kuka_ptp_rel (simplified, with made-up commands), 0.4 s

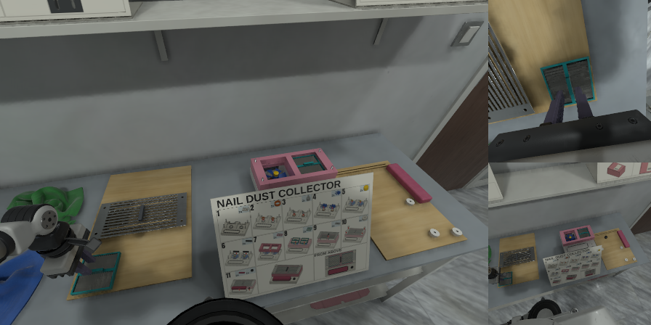R joints -95 106 114 108 80 64 -93, 563 347 64, -1 -1 -100, -100 6 1, 22. Torso joints 678. Base. Camera 250 -18 673, 70 -15 -70, -21 -98 0

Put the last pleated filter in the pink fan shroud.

PTP_REL {A1 0.99, A2 -2.19, A3 2.67, A4 -0.65, A5 2.68, A6 -1.99, A7 -0.97}
